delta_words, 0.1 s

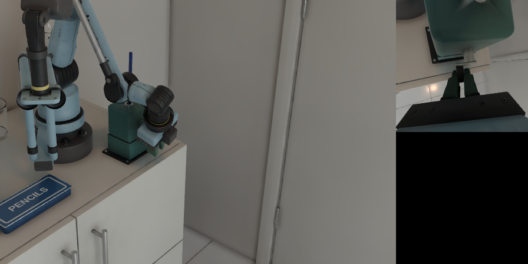R -67 862 1371, -6 87 49, 55 -37 75, 15. Camera 905, 2 51 86, 100 -4 0

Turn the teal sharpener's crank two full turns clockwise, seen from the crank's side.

R left 19 up 17 near 25 tipaway 0 close 15
